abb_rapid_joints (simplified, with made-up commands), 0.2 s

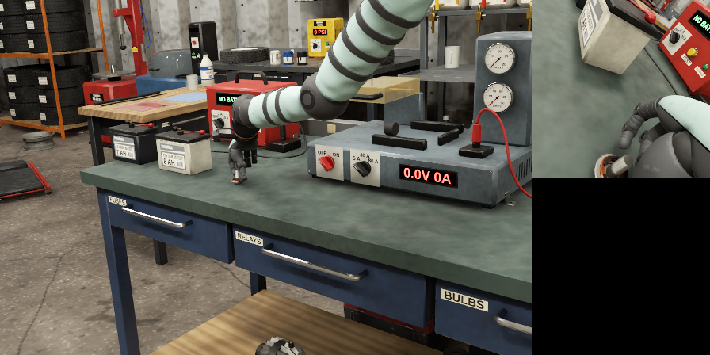R joints 11 38 47 23 -48 3, 663 -191 13, 0 0 -100, 81 -59 1, 24, tips 15 20 109, 23 73 109, 5 44 74, -11 40 66, -27 38 59. Torso joints 409. Base. Camera -471 922 475, 65 -70 -28, -74 -67 -6
MoveAbsJ [10.6,38.5,46.6,22.9,-48.2,3.1], v10, fine, tool0;
g_MoveTo 23.6;
Set_thumb [15.1,19.6,108.7];
Set_index [23.2,72.5,109.3];
Set_middle [5.0,43.8,73.7];
Set_ring [-11.3,39.9,65.7];
Set_little [-27.1,37.7,59.2];
Set_torso [409.3];
Set_base [0.0,0.0,0.0];

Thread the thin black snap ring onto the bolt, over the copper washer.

MoveAbsJ [10.4,38.0,50.0,24.5,-50.9,1.3], v80, fine, tool0;
g_MoveTo 29.1;
Set_thumb [15.1,15.6,107.7];
Set_index [23.3,77.5,109.3];
Set_middle [5.0,43.9,73.8];
Set_ring [-11.3,39.9,65.8];
Set_little [-27.4,37.7,59.0];
Set_base [-0.1,0.0,0.0];
